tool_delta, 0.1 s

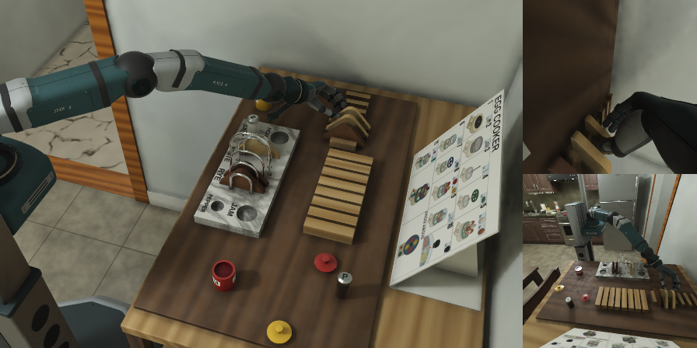R 208 1008 1168, 78 58 -23, 29 -1 96, 20, tips 15 29 125, 21 64 126, 4 64 125. Base. Camera 1066, 0 73 68, 100 0 0

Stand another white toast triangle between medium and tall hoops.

R501500507500500500488t500507500i500494500m500495500 B500500500
